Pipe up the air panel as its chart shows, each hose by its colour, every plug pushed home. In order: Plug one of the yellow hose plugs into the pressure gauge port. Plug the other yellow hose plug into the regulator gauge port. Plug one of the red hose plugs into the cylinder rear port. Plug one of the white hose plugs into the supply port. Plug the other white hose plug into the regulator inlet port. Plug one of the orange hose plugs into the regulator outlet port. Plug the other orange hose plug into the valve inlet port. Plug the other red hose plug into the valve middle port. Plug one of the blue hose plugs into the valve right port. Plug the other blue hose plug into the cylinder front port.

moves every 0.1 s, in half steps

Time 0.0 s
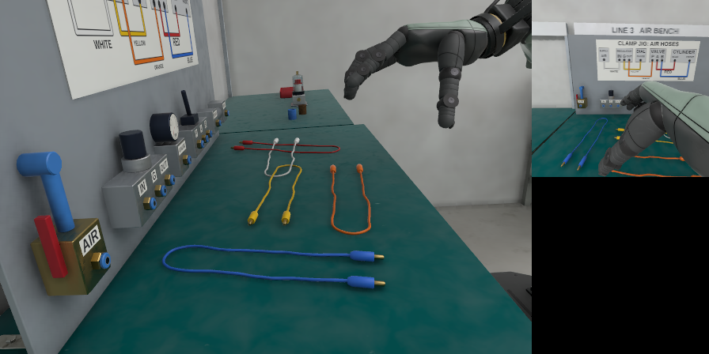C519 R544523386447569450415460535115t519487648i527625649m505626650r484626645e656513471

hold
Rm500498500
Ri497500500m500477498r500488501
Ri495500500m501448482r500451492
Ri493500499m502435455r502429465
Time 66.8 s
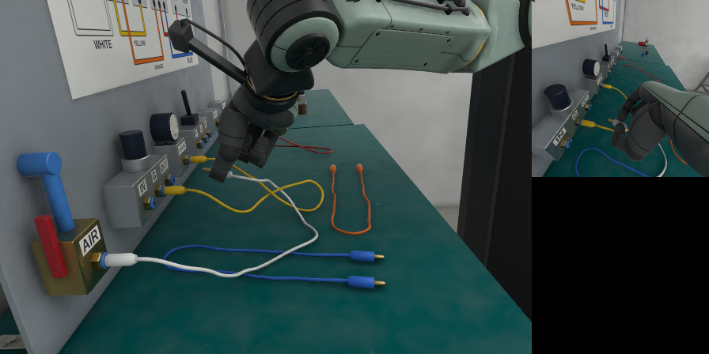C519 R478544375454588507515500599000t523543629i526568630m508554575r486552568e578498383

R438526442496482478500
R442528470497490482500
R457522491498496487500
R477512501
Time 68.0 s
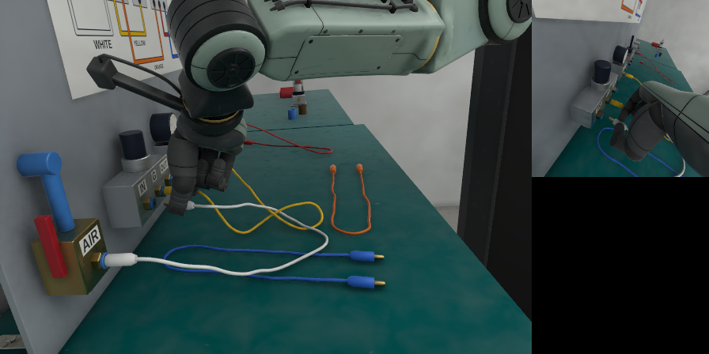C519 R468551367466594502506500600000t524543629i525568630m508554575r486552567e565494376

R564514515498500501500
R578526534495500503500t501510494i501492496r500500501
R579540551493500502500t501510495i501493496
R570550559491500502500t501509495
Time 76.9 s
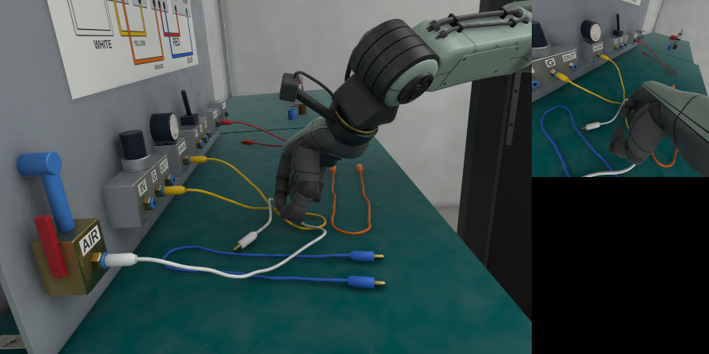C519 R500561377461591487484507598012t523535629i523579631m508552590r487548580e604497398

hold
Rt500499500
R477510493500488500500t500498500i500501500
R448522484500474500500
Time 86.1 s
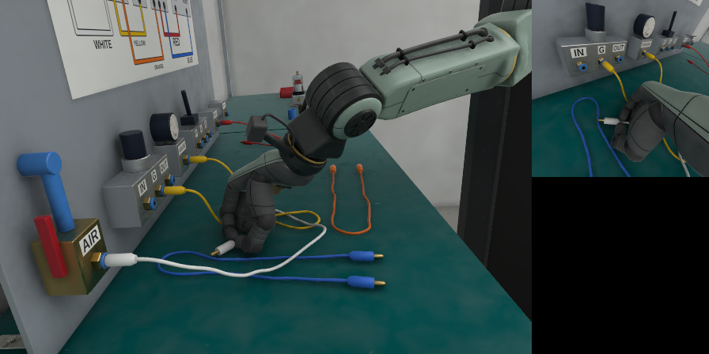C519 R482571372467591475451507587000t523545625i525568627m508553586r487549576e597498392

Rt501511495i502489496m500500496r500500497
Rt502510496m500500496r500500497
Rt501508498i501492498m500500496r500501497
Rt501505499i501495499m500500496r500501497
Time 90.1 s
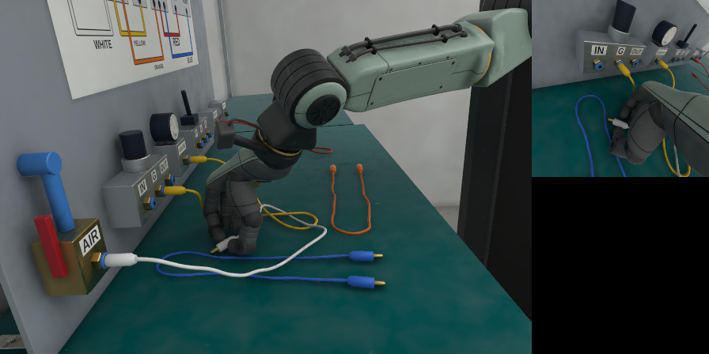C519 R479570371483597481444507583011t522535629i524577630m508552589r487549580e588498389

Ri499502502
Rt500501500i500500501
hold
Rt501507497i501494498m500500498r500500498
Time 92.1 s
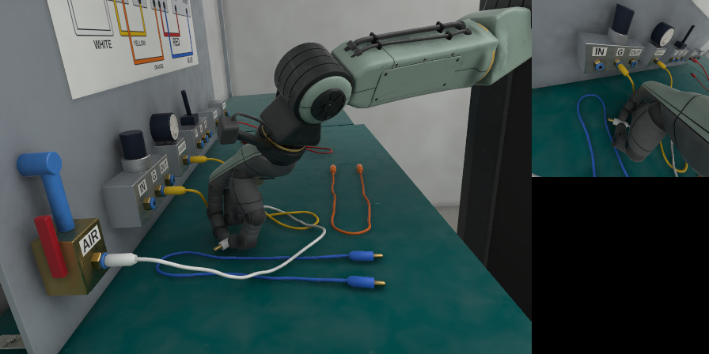C519 R481568369484597481444507583000t521544628i525567630m508553576r487551568e590498389

R516452480503532505500
R503452484503542505500
R490454491503550505500
R481456494503554505500
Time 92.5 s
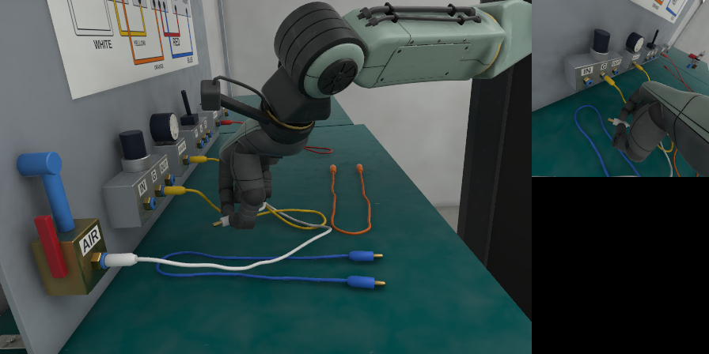C519 R482557367474596489472503596000t521544628i525567630m508554576r487551568e584498386

R475458494505552504500
R457468497504542501500
R442482499502530501500
R443494502502516501500
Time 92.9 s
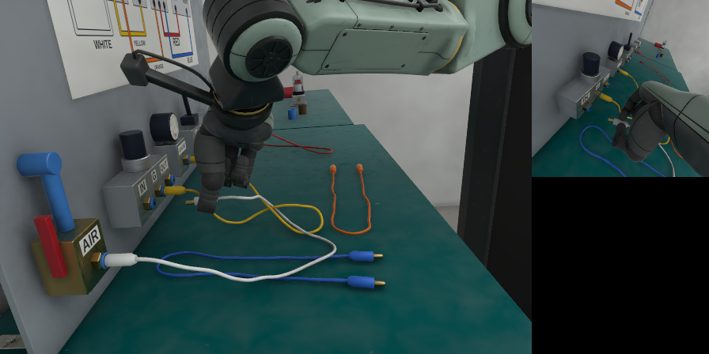C519 R473551367470595500503501600000t521544628i525567630m508554576r487551568e568495377

R453502503
R474502503
hold
R500498500
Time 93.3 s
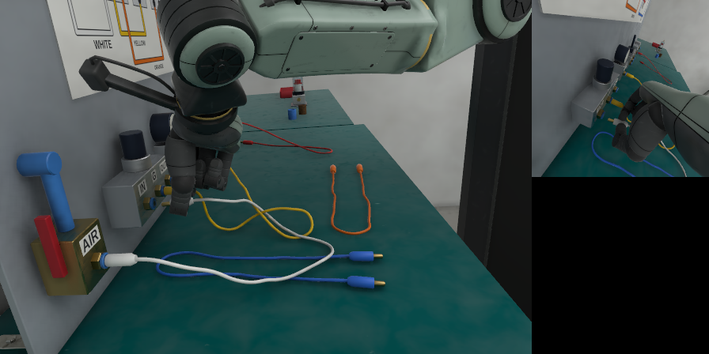C519 R466551367470595502505500600000t521544628i525567630m508554576r487551568e562494375

hold
hold
hold
R493498502
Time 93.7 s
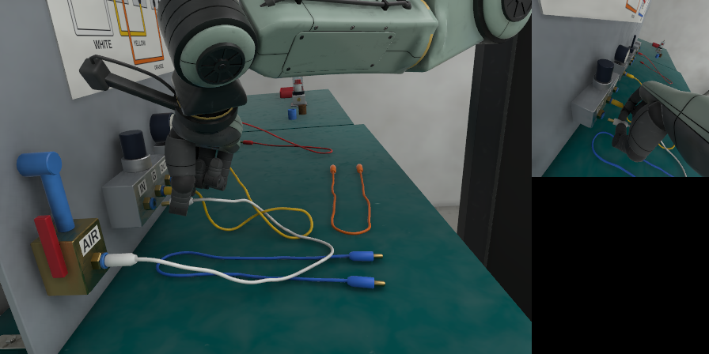C519 R466551367470595502505500600000t521544628i525567630m508554576r487551568e562494375

R489498503
R487498502
R489500501
R491500502
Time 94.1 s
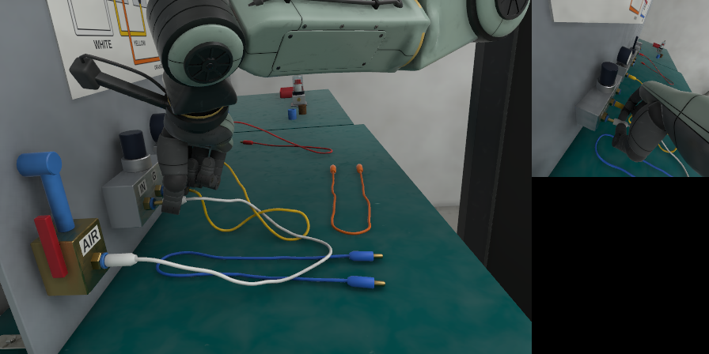C519 R464551368470595502505500600000t521544628i525567630m508554576r487551568e560493374

R492500500
R492498500
R490498499
R490500499500500500500
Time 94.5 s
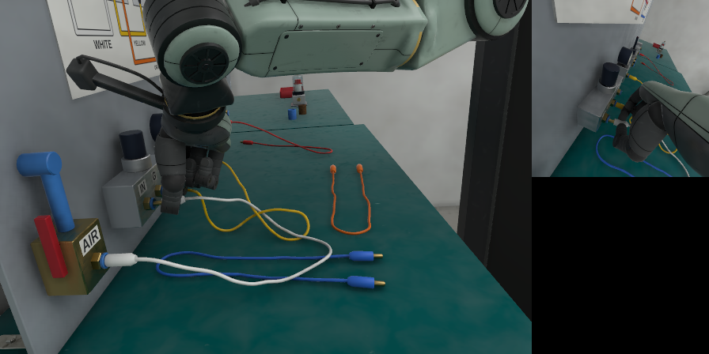C519 R463551368470595502505500600000t520544628i525567630m508554576r487551568e559493374

R490500499
hold
hold
R496500499
R499500498
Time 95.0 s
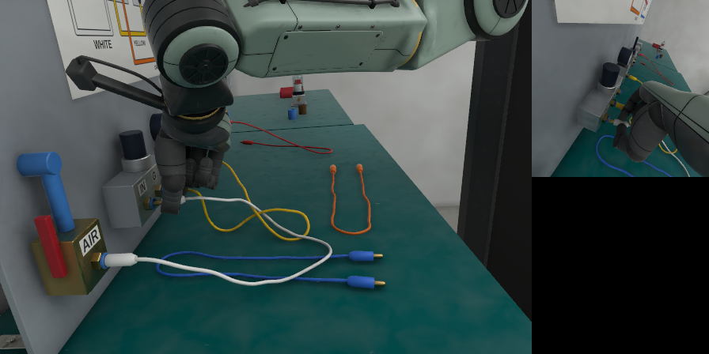C519 R463551368470595502506500600000t520544628i525567630m508554576r487551568e559493374

R499498498t505517491i503483490r500501500
R499496498
R497496497
R495494494
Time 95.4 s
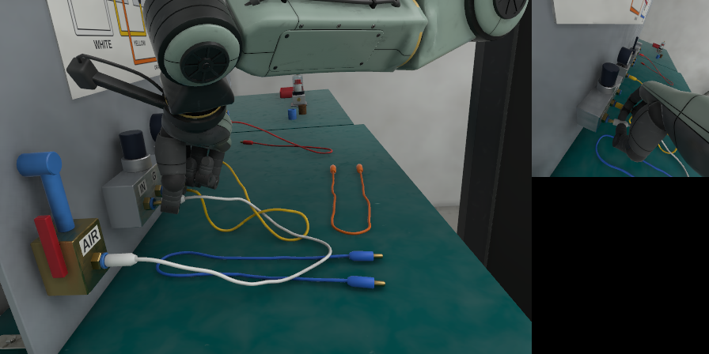C519 R463550368470595502506500600000t521544628i526567630m508554576r487552567e560493374

hold
R492496498
R490498499
R489498497
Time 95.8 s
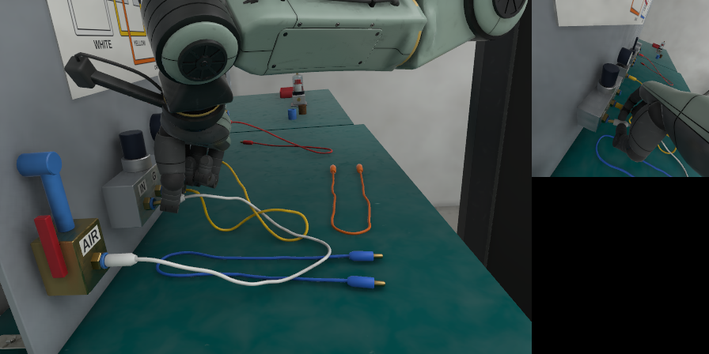C519 R463550368470595502506500600000t520544628i526567630m508554576r487552567e559493374

R489498497
hold
hold
hold
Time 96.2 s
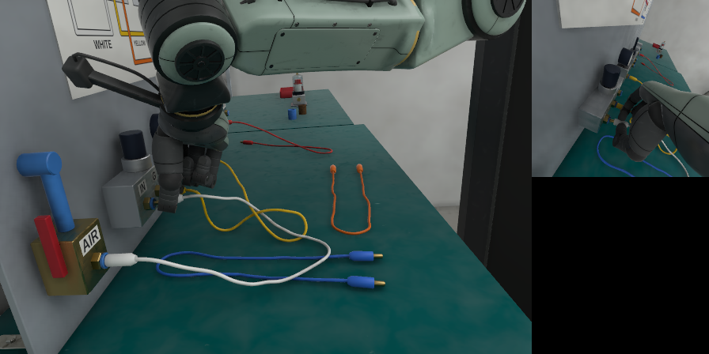C519 R463550368470595502506500600000t521544628i526567631m508554576r487552567e559493374

R496502493501512511500t505518490i503482489
R495504490502522521500t505519489i503481488
R490502493502514515500
R487500496501506504500
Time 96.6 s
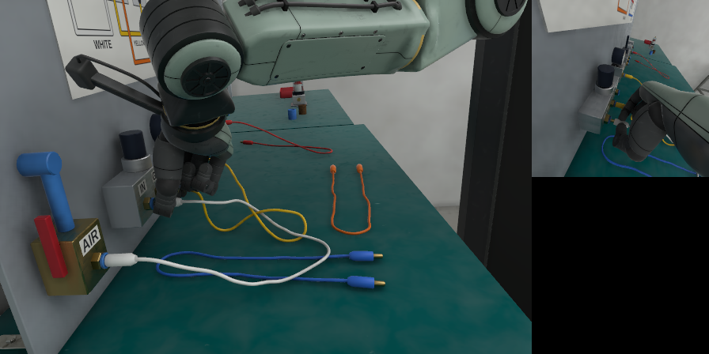C519 R462550367461592506516500599000t521544628i525567631m508554576r487552567e558492372

R484500497
R482498499500502500500
R478496497
R476498497499502502500
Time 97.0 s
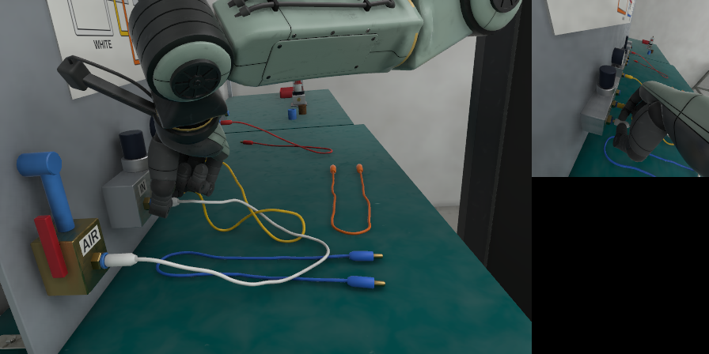C519 R461550367462592508518499598000t520545628i525568631m508554576r487552567e556491371

R476498497
R480498496
hold
hold
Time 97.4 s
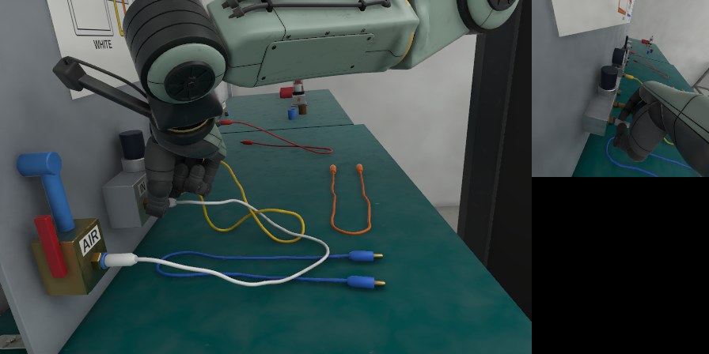C519 R460551367461592508519500598000t520545627i524568631m508554576r487552567e555491371

R486498498t503510495i502489494
R494500498t501500500i500499500
Rt500499500i500501500
R494498498
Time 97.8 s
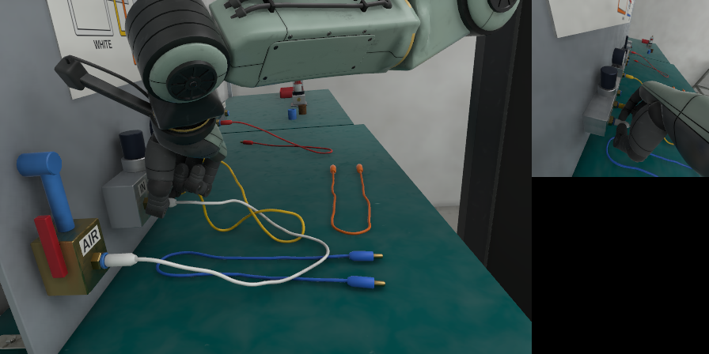C519 R459550367461592508519500598000t520544628i524569631m508554576r487552567e556491371

R496494499t500499500
R501488498t500498500i500500499
R516470501t500495500i499504499m500500501r500500501
R538456505500504500500t501498500i500502498m500499504r500499503
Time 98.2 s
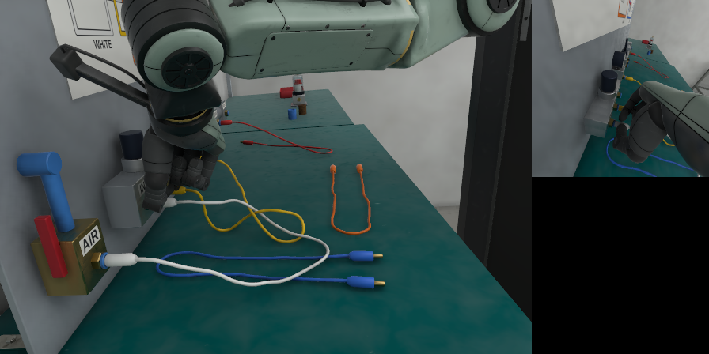C519 R460547367461592507519500598001t520542627i524571631m508554576r487552568e557492372

R561462525502512509500t501496501i499505500m500499507r500498506
R578476546504522520500t502494501i499506500m500499508r500497508
R585494563506530523500m500500507r500498508
R583510571506532521500m500500506
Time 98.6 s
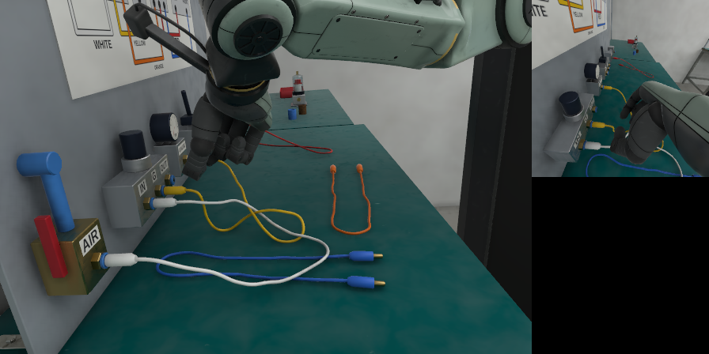C519 R476541376452586516533501594010t521536628i523577630m508552585r487549576e572496379

R580516574507534519500m500500504r500500503
R580516574506534514500m500500503r500500502
R579514572505534510500
R579514572503534505500
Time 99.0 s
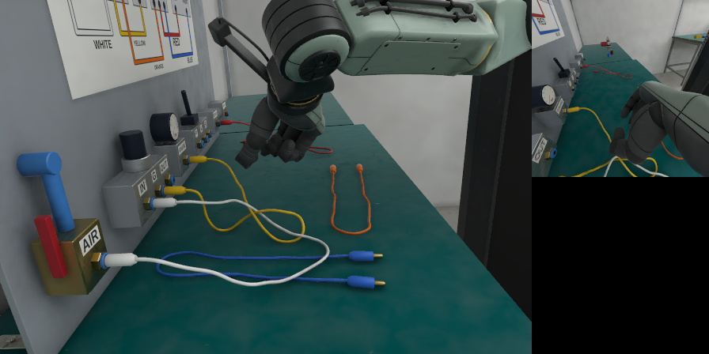C519 R493544393448579531556503583012t522535628i523579630m508552589r487548579e585498387

R578514574499534502500
R576512573498534499500
R576512575497534497500
R576512575495534496500
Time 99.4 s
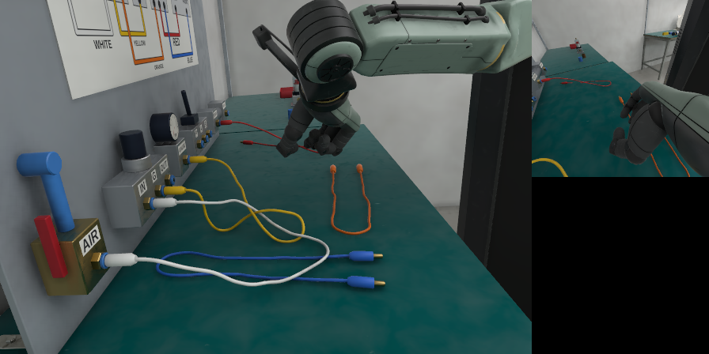C519 R511547411457580542575505566012t522534628i523579630m508552589r487548580e596498391

R576512575493534496500
R574514572491532495500
R570524571491530495500
R564534565491528495500
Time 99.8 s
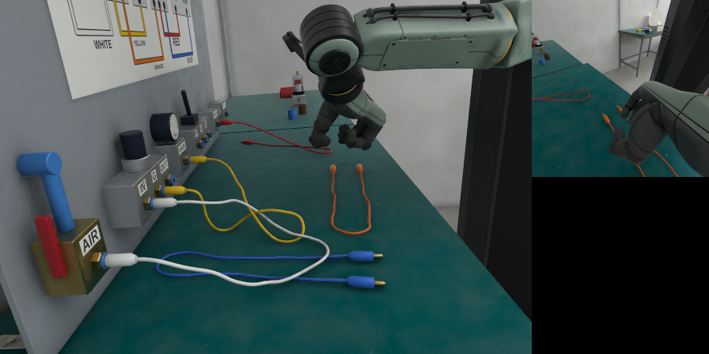C519 R528551427470584545589507546012t522534628i523579630m508552589r487548580e605497390

R542546542491520495500
R520552518495508496500
R505534506499502498500
hold
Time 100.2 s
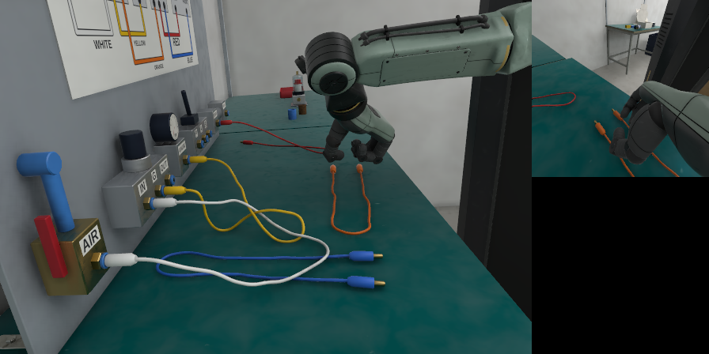C519 R534560433476587543593507537012t522534628i523579630m508552589r487548580e605497388

R500500500
hold
R497502503498502499500t501498500i500501500
R485516523494510498500
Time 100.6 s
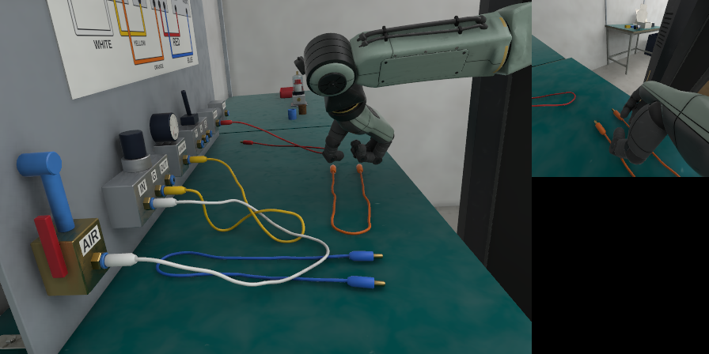C519 R534560434477587543593507536012t522534628i523579630m508552589r487548580e605497388

R475530541489518497500t500499500
R475536543489520497500
R479536535490516497500t500501500i500498500
R488528519t500502500
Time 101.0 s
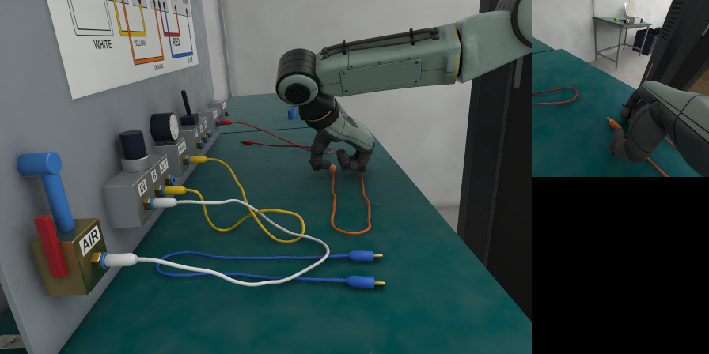C519 R529568442484591538597507523014t522533628i523579630m508552589r487548580e591498388

R496520507t501507498i501493498m500500498r500500498
R500510500500500500500t500502500i500499500m499500500r500500501
R502508499t500505498i501495498m500501500r500500499
Rt500508497i501492497m500501497r500500496
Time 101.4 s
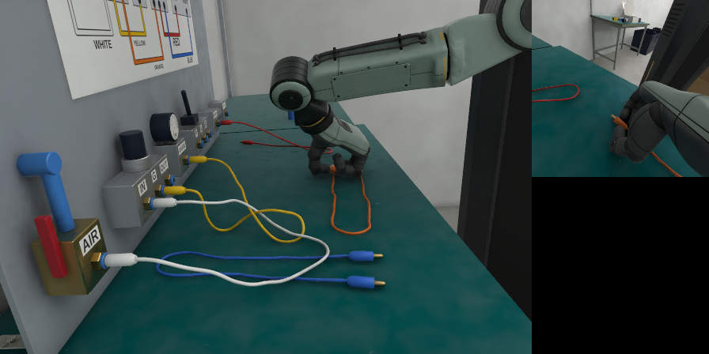C519 R529570443486592538597506522007t523537628i524575629m508551588r487548580e588498389

Rt501514494i502487494m500500496r500500496
R504504499501500502500t502514494i503487494m500500496r500500496
Rt502512495i502489495m500500496r500500497
R502502499t502512495i502488495m500500496r500500497
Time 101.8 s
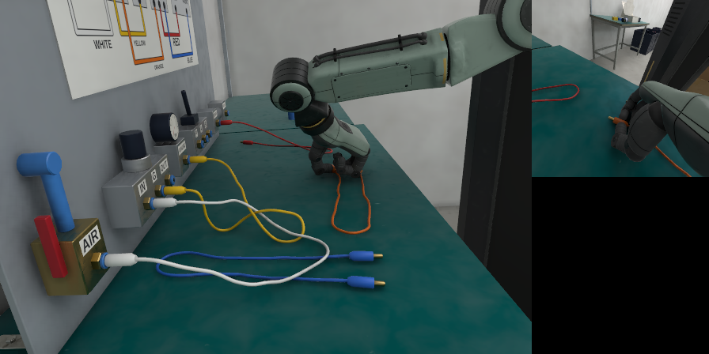C519 R529571443486591538597506522000t523544626i525569628m508552582r487549574e588498389

Rt501513495i502487494m500500496r500501497
Rt502514494i503486493m500500497r500501497
Rm500501497r500501497
Ri501485492r500501497
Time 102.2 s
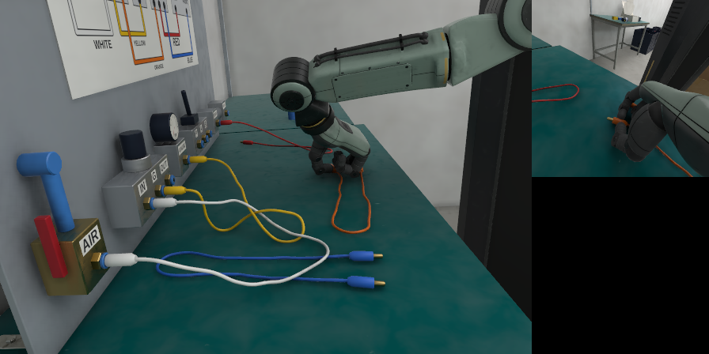C519 R529571443485591538597507522000t522544627i530568629m508552578r487550570e589498389

hold
Rt503515492m500502499r500501498
hold
R501494498
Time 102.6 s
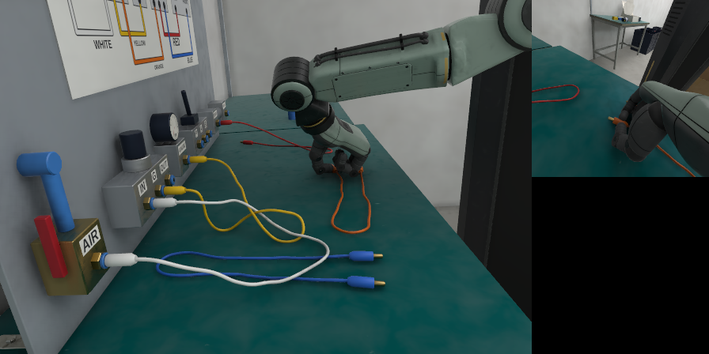C519 R529571443485591538597507522000t522544627i525568629m508554576r487551568e589498389

R501472498
R491448489504492501500t503513493i503487492m500500499r500501499
R476434468511480505500t502510495i502490494
R461438449514468508500t502512494i501488493
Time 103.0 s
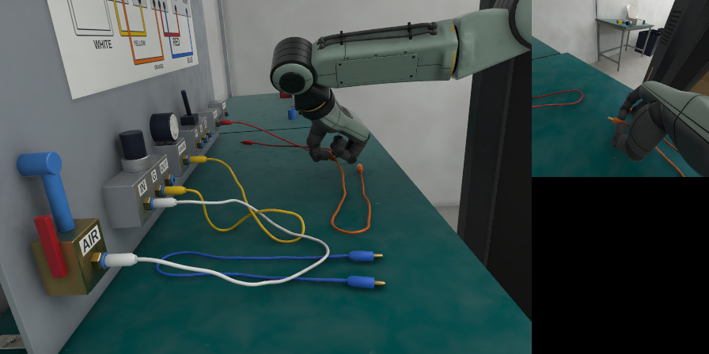C519 R526560440481590540595508529000t522544627i528568629m508554575r487552567e592498388

R449458434514458508500t503514493i500487492
R438474427512452510500i503486492
R433480424509446511500t503516492i503484491
R432480421505444510500
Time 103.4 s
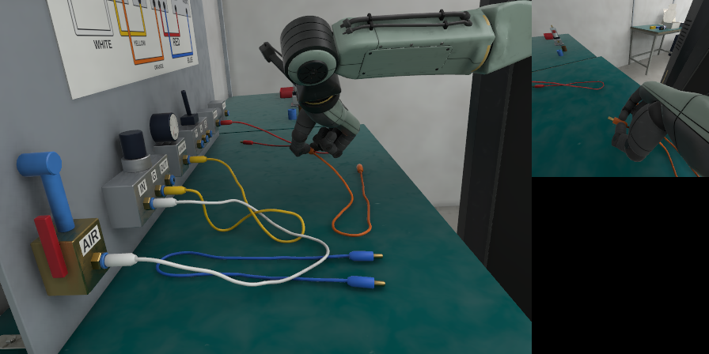C519 R512553424461584538579509561000t522544627i525568630m508554575r487552567e598498390

R430480420502444509500
R430478420498442506500
R427478422494440500500
R425478423491442495500
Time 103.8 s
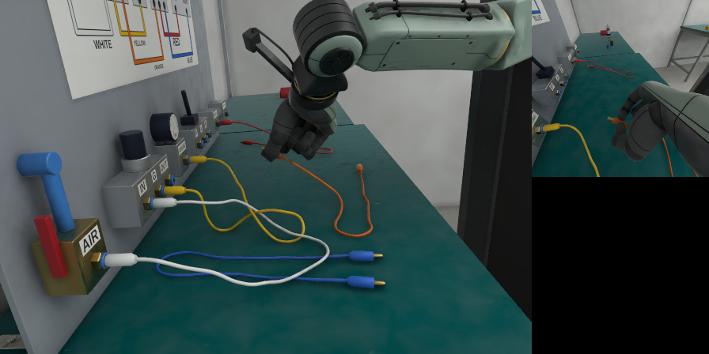C519 R496548406446583516545512588000t523545628i526568630m508554575r487552567e598498392

R420480426490442491500
R414488432490446484500
R412504453492458479500
R414516472494472479500
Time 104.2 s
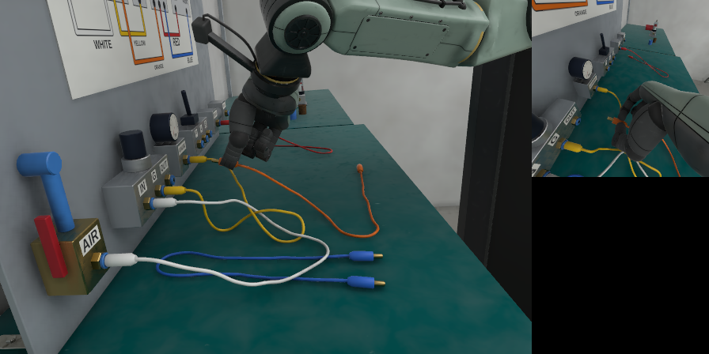C519 R478547391456589492511515598000t523545628i526568630m508554575r487552567e586498388

R433522488495484482500
R457518497498494487500
R481508501
Rt504516492
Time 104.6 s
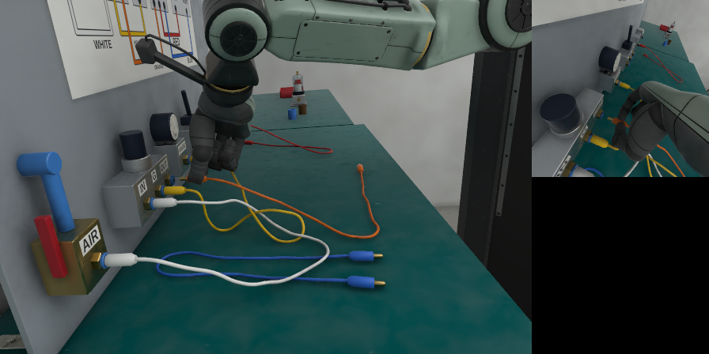C519 R468551389466593487506516599000t523545628i526568630m508554575r487552567e574497385

R502500501500500500500t503512495i501488493
Rt503507497i500492495m500500499
hold
R496502501t502508496i499491495m500500501
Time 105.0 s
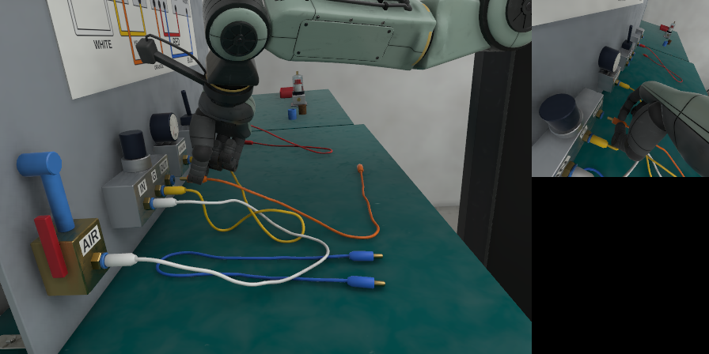C519 R468551389466593487506516599000t523544628i526568630m508554574r487552567e574497385

R496504501m500500501
R494504500i501492495
R494502500
hold
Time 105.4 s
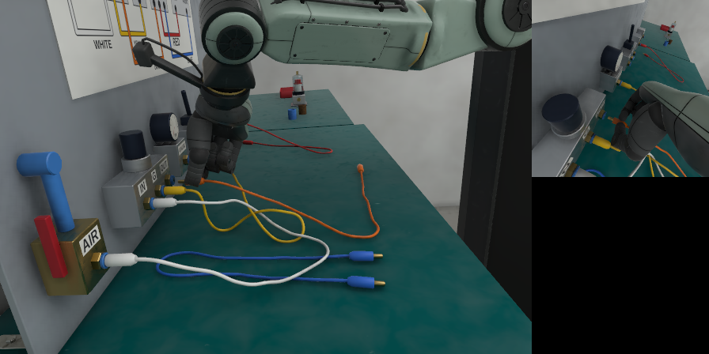C519 R467552389466593487506516599000t523544628i525568630m508554575r487552567e572497385

R499500502
hold
hold
hold
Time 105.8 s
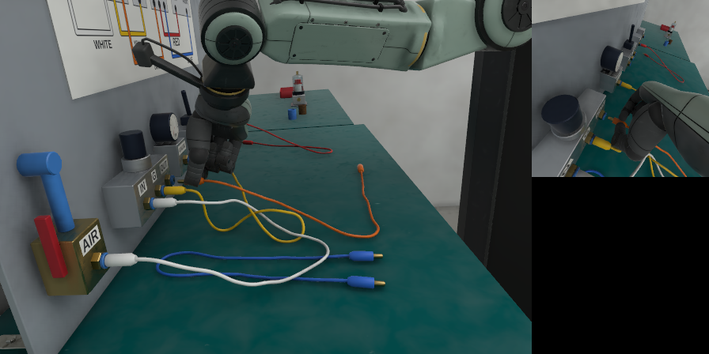C519 R467552389466593487506516599000t523544628i525568630m508554575r487552567e572497385

R497496497
R493494496
R492496498
R494500500
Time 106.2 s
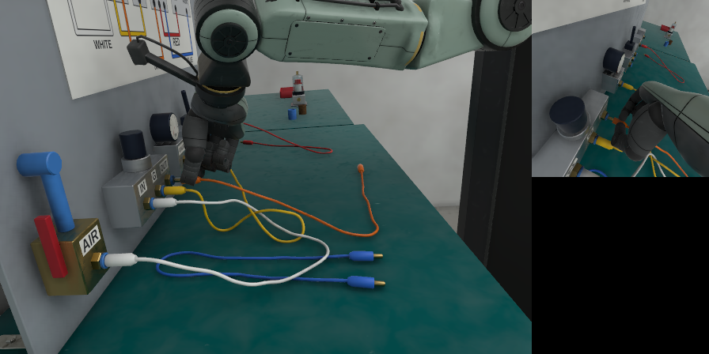C519 R465551389466593487506516599000t523544628i525568630m508554575r487552567e571497385

R494500500
R494500500
R492500500t502509496i502490495
R492500500t502511495i502489494
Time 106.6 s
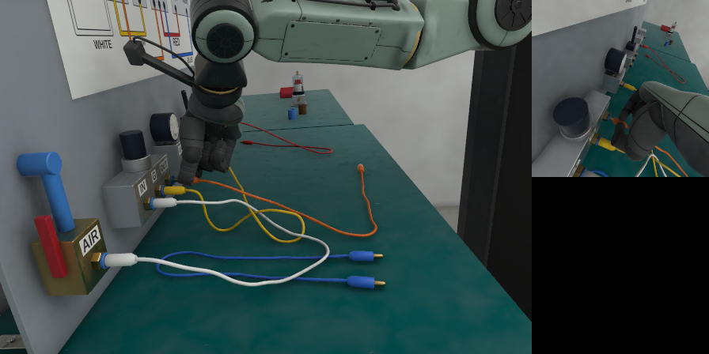C519 R464551389466593487506516599000t523544628i525568630m508554575r487552567e570496385

R492500500t503513493i503487492
Rt503515492i503485491
Rt503517491i503483489
Rt503518490i502481487
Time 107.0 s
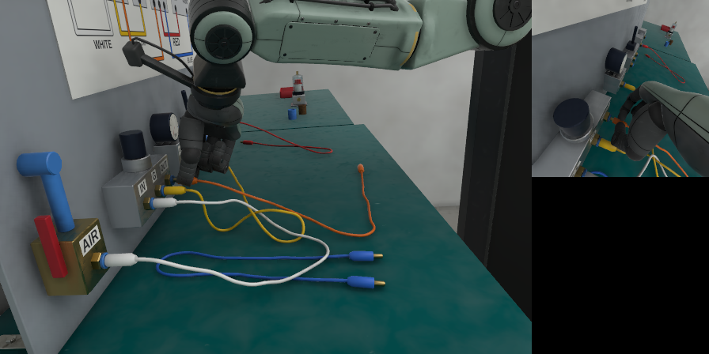C519 R464551389466593487506516599000t523545628i526568630m508554575r487552567e570496384

hold
R496498499
hold
R496498501500498494500
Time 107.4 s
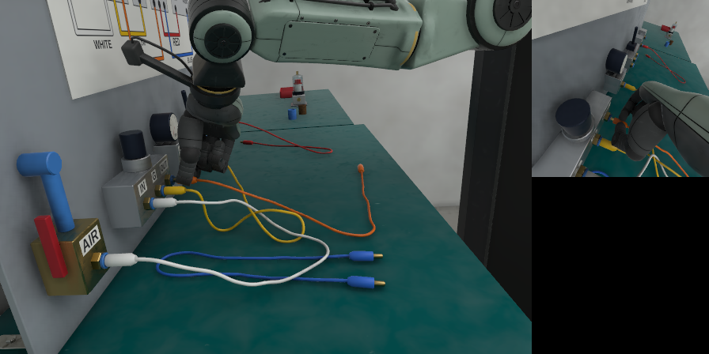C519 R464551389466593487506516599000t523545628i525568630m508554575r487552567e569496384

R496496501500498487500
R492498500
R487500500499500496500
R484498499500502500500
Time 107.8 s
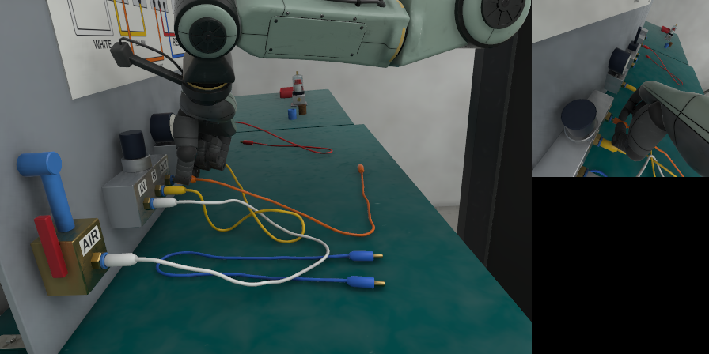C519 R463551389472595487506516599000t523545628i525568630m508554575r487552567e566495384

R480496498
R478498497500502500500
R475498499
R478498497
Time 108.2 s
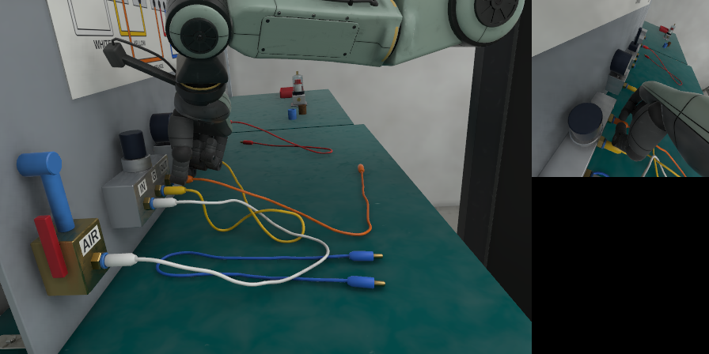C519 R462551389472595487508515598000t522545628i524568630m508554575r487552567e563495383

R478496497499500502500t503519489i504481488
hold
R478498497
hold
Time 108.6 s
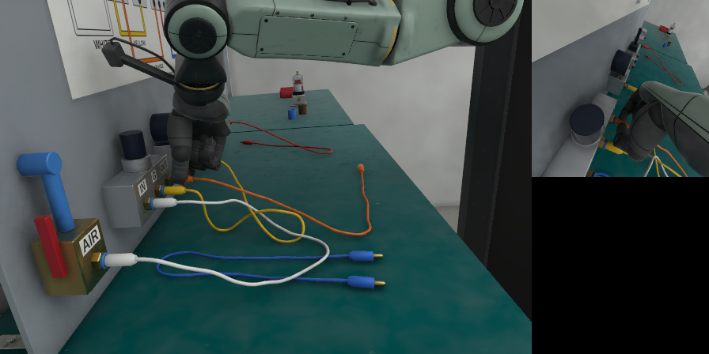C519 R461551389471595487509516598000t520546627i525568631m508554575r487552567e563495383

hold
R488500498t504515492i503483490
R494500498t502507497i501493496
R496500499t499500500i499500500
